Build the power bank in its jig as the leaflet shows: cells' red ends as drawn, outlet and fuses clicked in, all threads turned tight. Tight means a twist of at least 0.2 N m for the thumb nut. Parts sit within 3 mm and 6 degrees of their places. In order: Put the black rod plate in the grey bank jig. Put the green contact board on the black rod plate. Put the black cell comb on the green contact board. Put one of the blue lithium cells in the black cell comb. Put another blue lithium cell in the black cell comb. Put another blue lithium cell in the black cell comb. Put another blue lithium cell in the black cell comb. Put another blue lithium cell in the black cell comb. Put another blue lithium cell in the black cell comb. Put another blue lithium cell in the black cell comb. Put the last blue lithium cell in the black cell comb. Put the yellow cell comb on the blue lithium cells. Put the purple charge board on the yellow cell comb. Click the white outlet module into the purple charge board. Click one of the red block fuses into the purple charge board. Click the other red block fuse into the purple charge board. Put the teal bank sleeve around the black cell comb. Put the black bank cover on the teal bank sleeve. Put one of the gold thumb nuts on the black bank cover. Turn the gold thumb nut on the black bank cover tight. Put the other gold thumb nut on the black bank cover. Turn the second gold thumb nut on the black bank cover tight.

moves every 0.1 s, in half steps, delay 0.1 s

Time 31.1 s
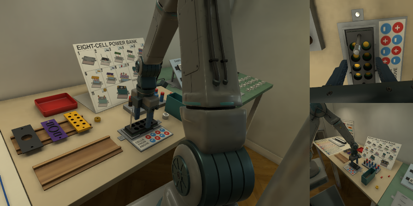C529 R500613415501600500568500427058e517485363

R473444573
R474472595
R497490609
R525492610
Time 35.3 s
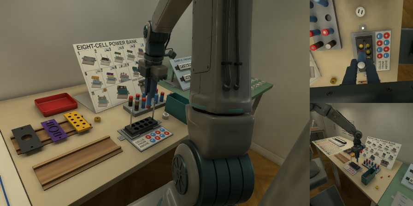C529 R504588422501600500568499427017e523479352

R498534502502500502500
R498552502
R500558500
R500548500
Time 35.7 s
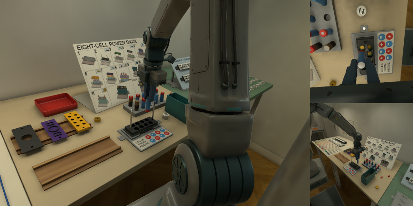C529 R504594423500600500568500427017e522480355

R500532500
R500520498
R500520498
R500520500
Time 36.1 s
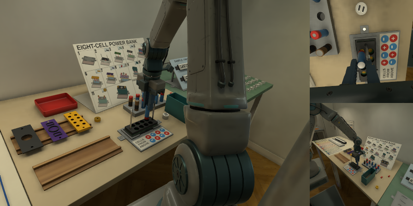C529 R504602422500600501568500427017e521483360

R500518500
R500512500
hold
hold
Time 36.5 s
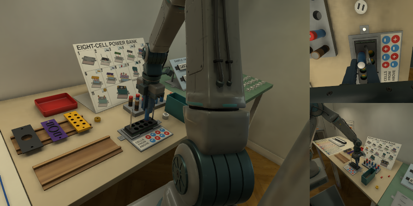C529 R504605422500600501568500427017e521484362

hold
R500500500500502500510
R500500500500502500506
R500500500500500500500
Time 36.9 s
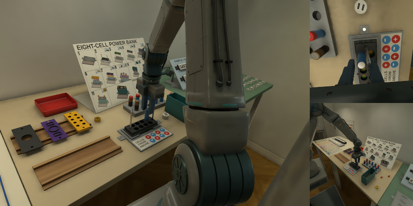C529 R504605422500600501568500426026e521484362

hold
hold
hold
R500476500
R500450502
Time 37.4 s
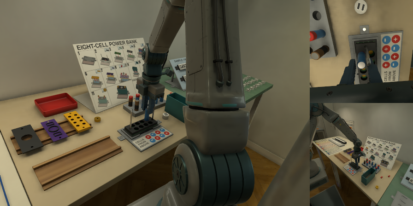C529 R504605422500600500568500427023e521484362

R499432506500508500500
R497434514500516500505
R496456524500526500500
R495480531500534500500
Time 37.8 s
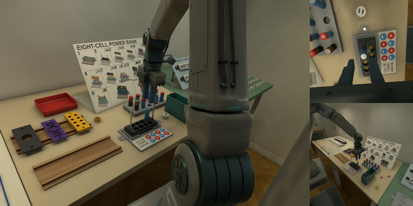C529 R504592425500600501562501422028e522481356

R494498537500538500500
R492506537500538500500
R494510537500540500500
R494512537500540500500
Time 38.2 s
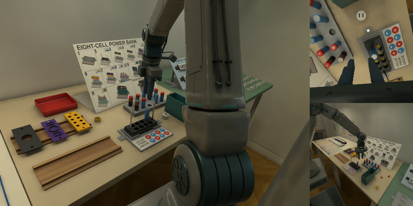C529 R502592432501600501539500408028e520483360

R494512537500540500500
R495514535500538500500
R494514535500538500500
R494512537500540500500
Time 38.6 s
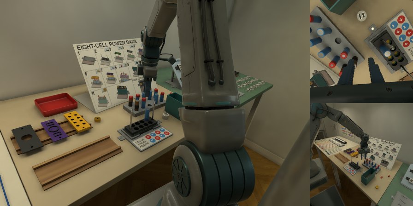C529 R501595439501600500512500401028e516487366

R494510537500540500500
R496512537500538500500
R494512535500536500500
R495512531500534500500
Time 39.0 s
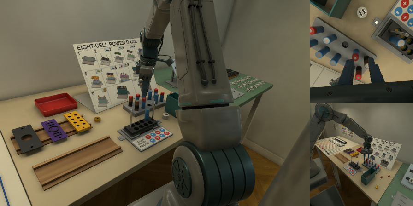C529 R500597447501600500484500401028e513492372

R496506519500522500500
hold
hold
R500500500
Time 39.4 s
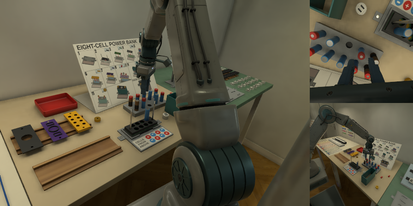C529 R500598450501600500471500404028e511495375

R500502500
R500514500
R500526500
R500536500
R500536500
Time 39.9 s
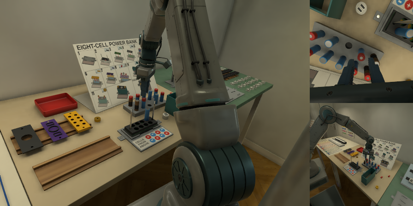C529 R499601450501600500471500404028e511496376

R502534498
R500528500e491510509
R500516500e492508505
Re496504502
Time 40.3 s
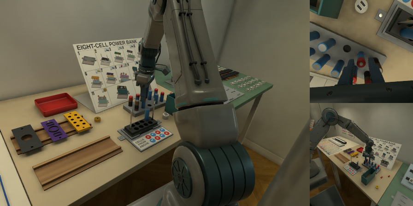C529 R500608450501600500471500404028e509498379

hold
R500498500500500502472
hold
R500500500500500500500
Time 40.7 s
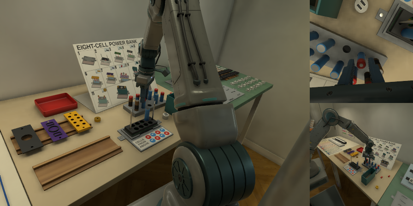C529 R499608450501600500471500404027e509499379

hold
R500500500
hold
hold
R500476500
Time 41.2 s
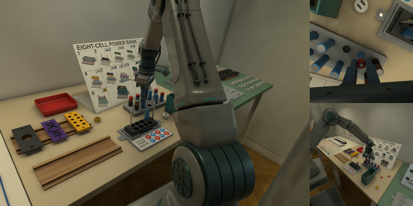C529 R500608450501600500471500404017e509499379

R500452498500502500500
R499424490500506500500
R496416480500512500500
R494430462500522500500
